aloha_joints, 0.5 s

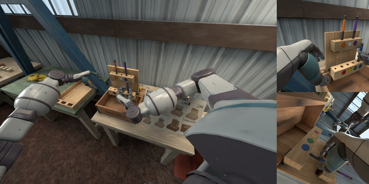R joints 73 56 -103 128 -36 -87 16, 621 -253 244, 72 -70 -1, 70 72 -2, 24, tips 22 36 153, 29 80 155, 6 80 155. L joints 73 19 -56 59 114 -60 -34, 810 -78 259, -30 -56 -77, -53 77 -36, 69, tips 21 -13 153, 30 -102 154, 6 -103 154. Torso joints 551. Base. Head -32 44. Camera 122 -44 735, 61 -38 -69, -53 -85 0
[1.268, 0.335, -0.977, 1.034, 1.992, -1.051, -0.596, 0.58, 0.021, -0.013, 0.153, 0.030, -0.102, 0.154, 0.006, -0.103, 0.154, 1.275, 0.970, -1.797, 2.235, -0.630, -1.515, 0.284, 0.20, 0.022, 0.036, 0.153, 0.029, 0.080, 0.155, 0.006, 0.080, 0.155, 0.551, 0.000, 0.000, 0.000, -0.560, 0.766]

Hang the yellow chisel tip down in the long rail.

[1.267, 0.335, -0.977, 1.034, 1.992, -1.051, -0.596, 0.58, 0.021, -0.013, 0.153, 0.030, -0.102, 0.154, 0.006, -0.103, 0.154, 1.323, 0.923, -1.764, 2.320, -0.577, -1.609, 0.218, 0.15, 0.022, 0.038, 0.153, 0.029, 0.077, 0.155, 0.006, 0.078, 0.155, 0.551, 0.000, 0.000, 0.000, -0.560, 0.766]
